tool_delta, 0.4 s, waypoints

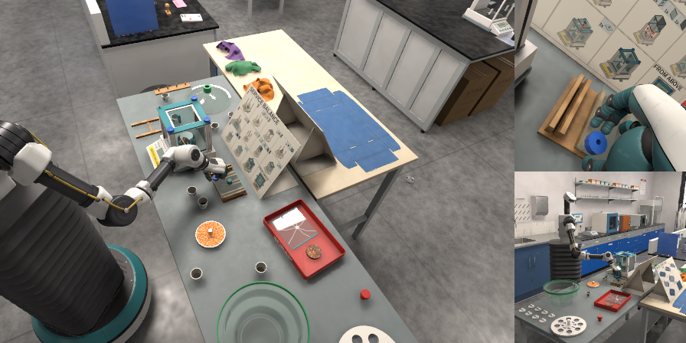R -108 1074 864, 0 100 0, 89 0 45, 33, tips 15 22 124, 24 71 126, 6 71 125, -10 41 66, -21 39 59. Base. Camera 1123, 5 76 64, 100 -6 0

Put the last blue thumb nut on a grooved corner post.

R500500500500500500486t500506500i500491500m500492500r500500500l500500499 B500500500
